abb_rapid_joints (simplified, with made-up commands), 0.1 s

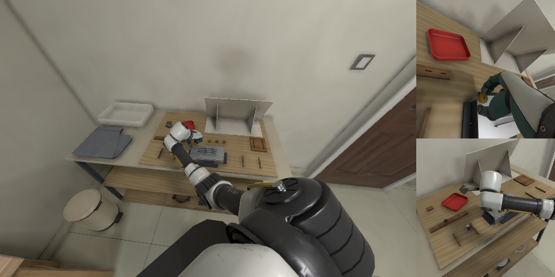R joints 32 2 64 -33 -83 72, 559 -348 80, 1 1 -100, 29 -96 -1, 31, tips 15 23 125, 24 69 125, 7 70 125, -10 40 66, -21 39 60. Torso joints 414. Base. Head -39 45. Camera 58 -54 719, 54 -44 -72, -63 -78 0
MoveAbsJ [32.0,2.4,64.1,-32.7,-83.4,72.3], v10, fine, tool0;
g_MoveTo 31.3;
Set_thumb [15.1,23.4,124.6];
Set_index [24.0,69.5,125.4];
Set_middle [6.7,70.0,125.3];
Set_ring [-9.7,40.2,65.7];
Set_little [-21.3,39.0,59.7];
Set_torso [414.3];
Set_base [0.0,0.0,0.0];
Set_head [-39.0,45.4];

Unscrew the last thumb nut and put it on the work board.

MoveAbsJ [41.7,1.0,47.1,-36.2,-92.2,96.1], v800, fine, tool0;
g_MoveTo 31.7;
Set_thumb [15.2,23.5,124.6];
Set_index [24.0,70.2,126.0];
Set_middle [6.7,69.9,125.4];
Set_ring [-9.7,40.1,65.2];
Set_little [-20.7,39.2,59.1];
